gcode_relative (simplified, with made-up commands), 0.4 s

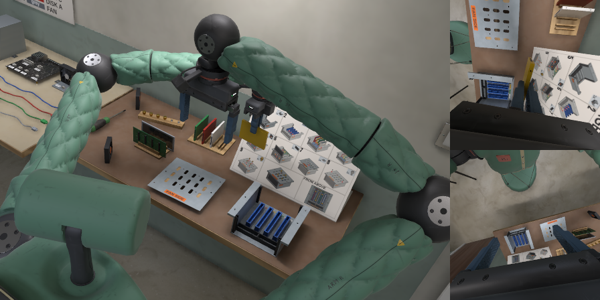R 425 1 484, 0 0 -100, 0 100 0, 110. L 819 57 243, 0 0 -100, 100 -4 0, 6. Base. Camera -243 -410 1034, 70 37 -61, 55 -82 13

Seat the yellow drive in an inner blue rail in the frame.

T2 G91 G1 X-48.1 Y-63.3 Z-32.3 A0.3 B-0.2 C-35.6 S0.0
